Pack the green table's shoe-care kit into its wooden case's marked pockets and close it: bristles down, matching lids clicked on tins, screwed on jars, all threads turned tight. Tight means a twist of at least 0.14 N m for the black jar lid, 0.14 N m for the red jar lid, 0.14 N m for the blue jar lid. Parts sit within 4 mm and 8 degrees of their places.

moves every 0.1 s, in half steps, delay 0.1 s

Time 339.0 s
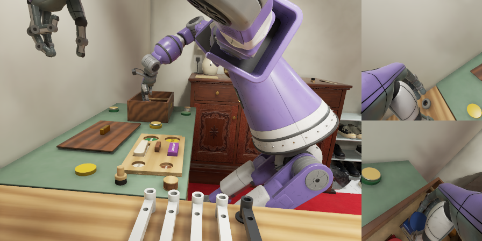C517 R458569561503600498472503596035t515520624i524571626m506570625r490543556e523478560 L443507371500600500599500490045t515491625i521429627m504433626r490460566e514486315

hold
R502500502498500502500
R500500500
hold
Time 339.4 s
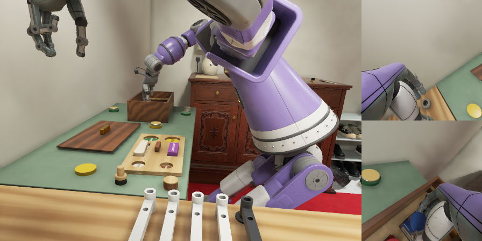C517 R459569562500600496471504596035t515520624i524571626m506570625r490543556e526480561 L443507371500600500599500490045t515491625i521429627m504433626r490460566e514486315

hold
R500504500
R500508500
R500512500
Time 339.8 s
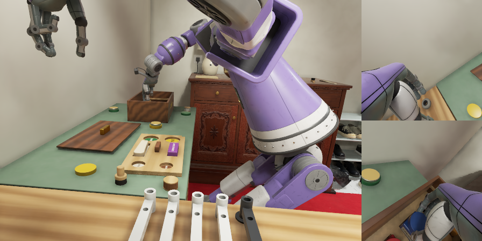C517 R459570561500600496471504596035t515520624i524571626m506570625r490543556e526480561 L443507371500600500599500490045t515491625i521429627m504433626r490460566e514486315

R500514500500502500500
R500510500500508500500
R500504500500518500500
R500504500500530500500
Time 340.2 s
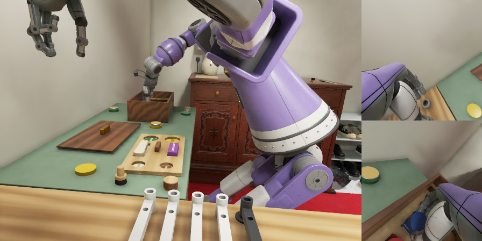C517 R459572561500600496475504597035t515520624i524571625m506570625r490543556e524480560 L443507371500600500599500490045t515491625i521429627m504433626r490460566e514486315

R502504500500540500500
R502502500500544500500
R502502500498546500500t506528492m499487495
R502504500498544498500
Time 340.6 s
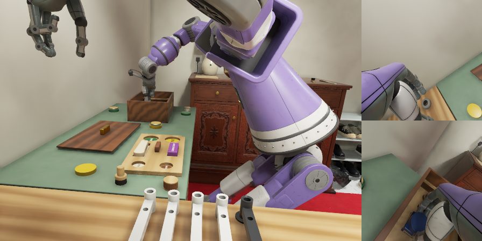C517 R458572561498600496503504600035t512521624i524570625m506571625r490543556e517478558 L443507371500600500599500490045t515491625i521429627m504433626r490460566e514486315

R502504500500546498500t509528492m499486495
R502502498500546500500
R502502498500544500500
R502502498498536500500
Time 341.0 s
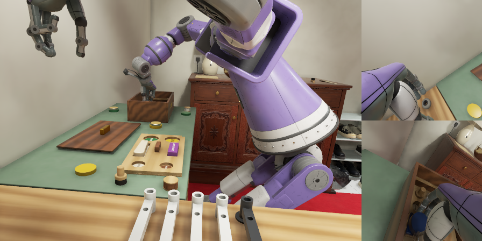C517 R459572561497600497534504594034t510521624i525570625m506571625r490543556e510478555 L443507371500600500599500490045t515491625i521429627m504433626r490460566e514486315

R502502500498528500500t512528492
Rt514528492
hold
Rt516528492
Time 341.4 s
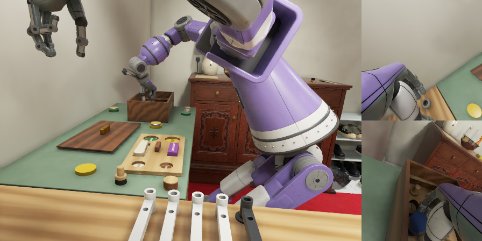C517 R459572561497600497548505588034t510521624i525570625m506570625r490543556e507479553 L443507371500600500599500490045t515491625i521429627m504433626r490460566e514486315

hold
Rt513522495i498489498m500490497
Rt504508499i499496499m500497499
R498500500t499500500i500501500m500501500
Rt499499500m500501500
Rt500498500i500502500m500501500
R500498500500502498500t501498500i500502500m500502500
R500492500t502495500i499506500m500505500r500499501
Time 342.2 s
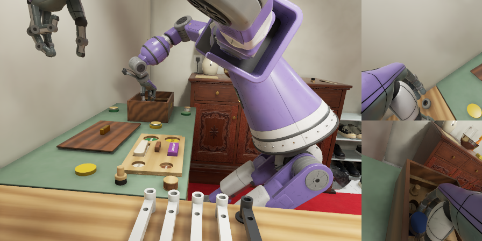C517 R459572561496600497548505587038t508519624i525572626m506572625r490543556e507479553 L443507371500600500599500490045t515491625i521429627m504433626r490460566e514486315

R500470498t504494500i499507500m500508500r500498505
R499448492500496500500t504496500r500499505
R500434474500480500500t504498500m501503500r500499505
R501430454502460500500t503500500r500499505
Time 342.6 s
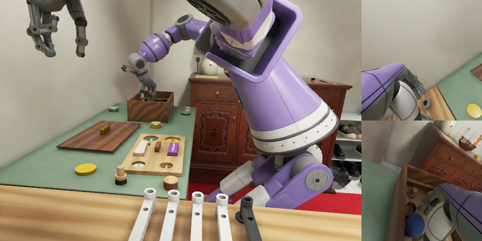C517 R459566561497600497548504588051t512514624i524579626m506579625r490542560e509476554 L443507371500600500599500490045t515491625i521429627m504433626r490460566e514486315

R500440434502442500500
R499454420502430500500r500499503
R498460414502424498500
R498460412502422498500
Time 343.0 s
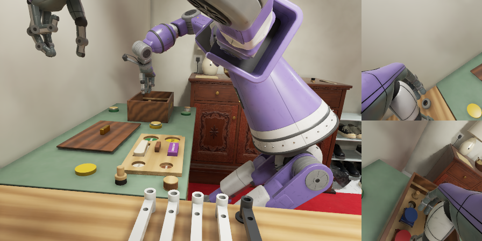C517 R459554548498600497512503599051t515513624i524580626m507580625r490541565e515470555 L443507371500600500599500490045t515491625i521429627m504433626r490460566e514486315

R500460410500424500500
R500462410500424500500
R500460410500424500500
R498460414500426500500
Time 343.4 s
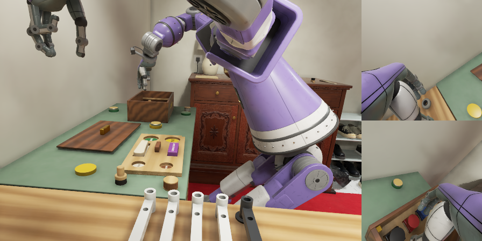C517 R458544527500600499450501587051t515514624i524580626m507580625r490540566e520464554 L443507371500600500599500490045t515491625i521429627m504433626r490460566e514486315

R500462412500424500500
R500462412500424500500
R498462414500426502500
R498462416500428502500
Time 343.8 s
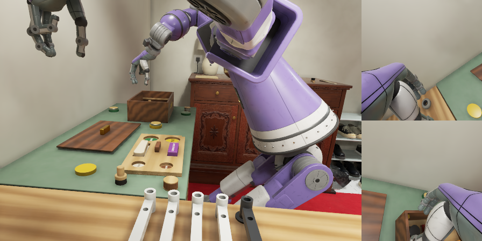C517 R458537510501600500416501554051t515514624i524580626m507580625r490540566e522462554 L443507371500600500599500490045t515491625i521429627m504433626r490460566e514486315

R499468428498438500500
R498476446498454500500
R498486470498474500500
R499494490
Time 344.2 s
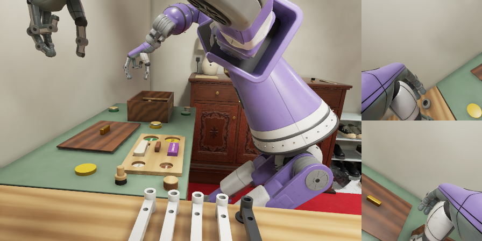C517 R458530496500600501401499512051t515514624i524580626m507580625r490540566e523458552 L443507371500600500599500490045t515491625i521429627m504433626r490460566e514486315

hold
hold
hold
R498500504
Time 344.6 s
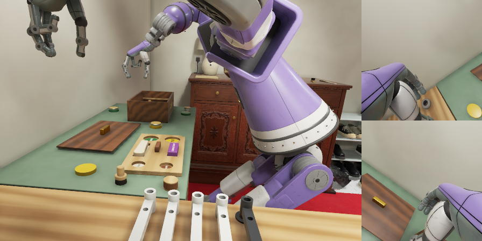C517 R458530494500600500400500508051t515514624i524580626m507580625r490540566e523458552 L443507371500600500599500490045t515491625i521429627m504433626r490460566e514486315

R499498514502500500500
R500494526504502500500
R501490540504502500500
R501488550504502498500
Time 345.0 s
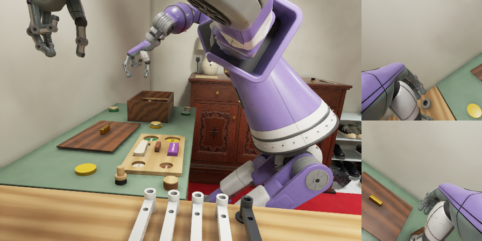C517 R458528499500600502400499509051t515514624i524580626m507580625r490540566e527461555 L443507371500600500599500490045t515491625i521429627m504433626r490460566e514486315

R504490558506502498500e546530523
R508492560506500496500e550534525
R512494557502494494500e548550523
R513500551499490492500e546562525
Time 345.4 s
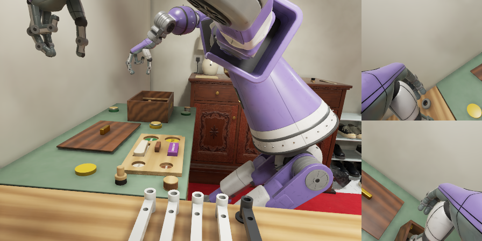C517 R459527510502600505400501509051t515514624i524580626m507580625r490540566e535467559 L443507371500600500599500490045t515491625i521429627m504433626r490460566e514487315

R513506539497484492500e533568520
R512512525495476492500e525574516
R509514509493468492500e515582515
R506516494494462494500e497582510
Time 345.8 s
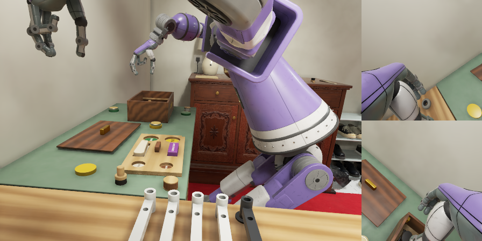C517 R462528517507600502400507494051t515514624i524580626m507580625r490540566e543482563 L443507371500600500599500490045t515491625i521429627m504433626r490460566e514486315

R501516478492456497500e482582503
R496514464492452499500e466576496
R491510453494446502500e455572493
R488504447494444504500e449560489
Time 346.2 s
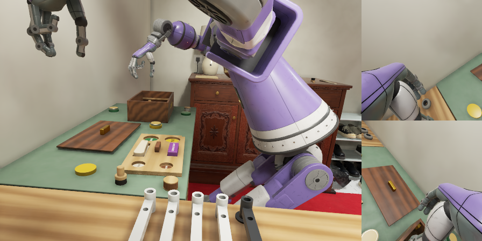C517 R462531511508600499408507462051t515514624i524580626m507580625r490540566e540499564 L443507371500600500599500490045t515491625i521429627m504433626r490460566e514486315

R488500445496446506500e445548486
R489496449499450508500e447534485
R491494451499456508500e451526485
R493492460500464506500e457516487
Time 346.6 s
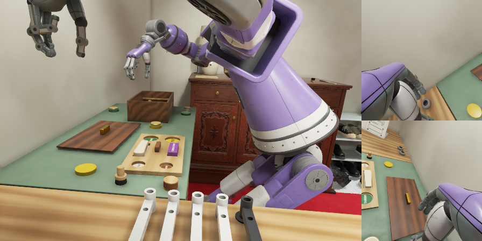C517 R459531500504600499428502430051t515514624i524580626m507580625r490540566e528509561 L443508371500600500599500490045t515491625i521429627m504433626r490460566e514486315

R494492468500470506500e465510488
R497496478500480504500e477506491
R499498488500490502500
hold
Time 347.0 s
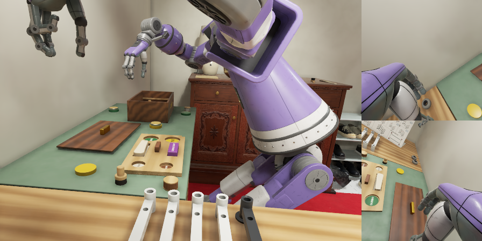C517 R458530494500600500443500418051t515514624i524580626m507580625r490540566e521512559 L443507371500600500599500490045t515491625i521429627m504433626r490460566e514486315

hold
hold
Re506484506
Re509468509
Re515462513
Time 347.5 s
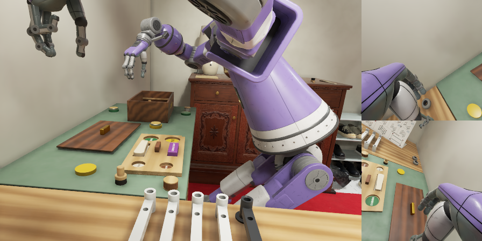C517 R458530494500600500443500418051t515514624i524580626m507580625r490540566e521511559 L443507371500600500599500490045t515491625i521429627m504433626r490460566e514486315

Re511466509
Re513466509
Re511468507
hold
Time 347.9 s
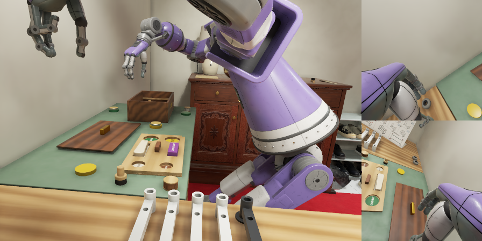C517 R458530494500600500443500418051t515514624i524580626m507580625r490540566e523502561 L443507371500600500599500490045t515491625i521429627m504433626r490460566e514486315

Re506486504
hold
hold
hold
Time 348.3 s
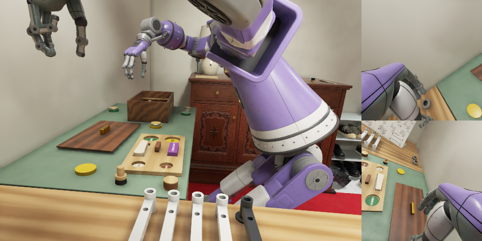C517 R458530494500600500443500418051t515514624i524580626m507580625r490540566e524500562 L443507371500600500599500490045t515491625i521429627m504433626r490460566e514486315

R502506470498504500500t500504501i500496500m500496500
R504514440498508498500t500510501i500490500m500490500
R508520413498510496500t500503500i499498500m500499500
R508522403496512496500t501512498i499494499m500495499r500500499
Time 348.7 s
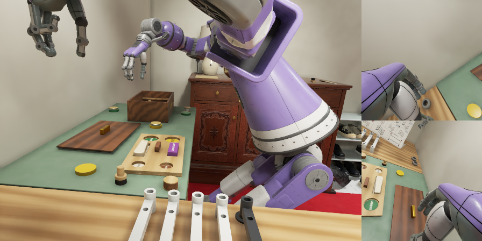C517 R458531488501600499441500419043t515517625i524576626m507576625r490540566e520502560 L443507371500600500599500490045t515491625i521429627m504433626r490460566e514486315

R509524395496514496500t500503500i500495500m500496500r500500501
R509524395496514496500t500503500i500495500
R511524393496514496500i500499500m500499500r500500501e414528442
R509524393496514496500t501513497i499494498m500494498r500500498e415526433
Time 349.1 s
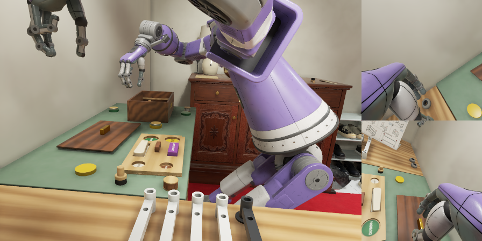C517 R460536467504600497434500425031t515524624i524569625m507570625r490540566e504508552 L443507371500600500599500490045t515491625i521429627m504433626r490460566e514486315

R509522395496514496500t500501500i500499500m500499500r500500499
R509522393494516496500t500505499i500497500m500497499
R511524393494516496500t499494501i501503501m500502501r500500501
R509524395496514496500
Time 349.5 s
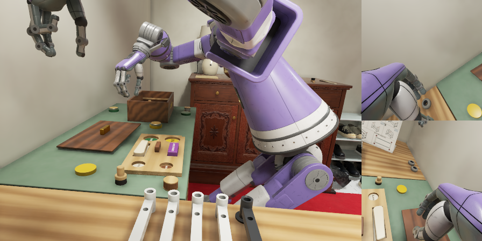C517 R462541445506600493426500433023t515529624i523567625m507567625r490540565e487514537 L443507371500600500599500490045t515491625i521429627m504433626r490460566e514486315

R509524397496514498500
R511524393494514498500e455524395
R509524397494514498500
R509524395496514498500
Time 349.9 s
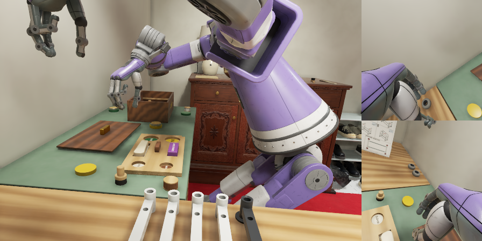C517 R464546422508599489420500441029t515525624i524569625m507569625r490540566e475520515 L443507371500600500599500490045t515491625i521429627m504433626r490460566e514486315

R511524395496514498500
R511524393494514498500
R511524393494514496500e499516396
R510524401494514498500e500496408
